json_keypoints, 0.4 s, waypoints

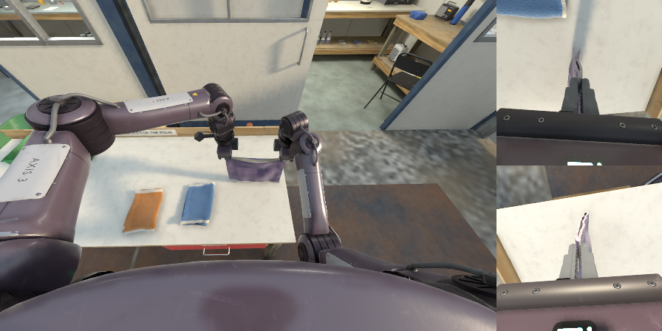R 551 -139 1052, 15 -1 -99, -99 4 -15, 5. L 561 82 1050, 14 0 -99, 99 -4 14, 4. Base. Head 0 54. Camera 131 0 1593, 58 0 -82, 0 -100 0
{"right": {"points": [533.0, -138.5, 1170.5, 563.1, -139.8, 1053.7, 538.7, -138.7, 1050.0]}, "left": {"points": [544.4, 81.9, 1168.3, 573.1, 81.0, 1051.2, 549.5, 82.1, 1047.9]}, "base": [0.0, 0.0, 0.000], "head": [-0.001, 0.948]}

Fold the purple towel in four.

{"right": {"points": [506.4, -138.4, 1147.8, 537.6, -139.7, 1031.2, 512.1, -138.6, 1027.2]}, "left": {"points": [516.7, 84.3, 1146.8, 544.2, 83.5, 1029.6, 524.5, 84.4, 1026.6]}, "base": [-0.1, 0.1, 0.000]}
